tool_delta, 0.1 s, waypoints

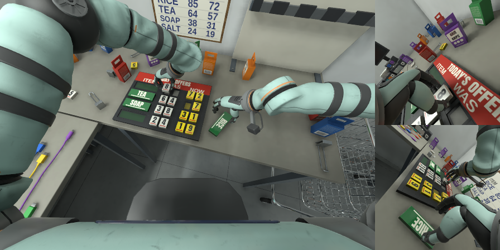R 128 438 256, 0 100 0, -76 0 65, 56, tips 13 5 105, 18 73 105, 3 74 106. L -89 463 411, 0 100 0, 97 0 -26, 24, tips 13 -20 104, 18 -56 105, 4 -57 105. Base. Head 0 54. Camera 502, 0 89 45, 100 0 0

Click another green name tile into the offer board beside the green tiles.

R501499509500500501494t500505500i500496500m500495500 L499500502500500499486t502478493i499513496m500509496 B500500500 E501500
